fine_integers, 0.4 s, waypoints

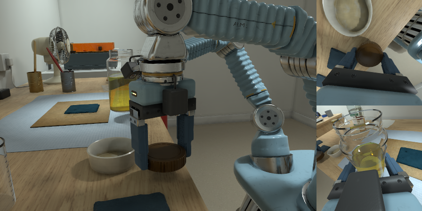R 622 -39 100, 78 52 -34, 55 -83 0, 86. L 563 305 41, 0 0 -100, -93 -37 0, 72. Camera 620 673 221, -13 -96 -25, -99 14 -2
62237,-3889,9955,-22343,-6716,-15569,8591,56335,30532,4120,26017,-17598,46,7243

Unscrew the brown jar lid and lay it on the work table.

71504,-4222,9455,-23435,-4826,-16482,7588,56383,30519,1771,26029,-17611,43,6255
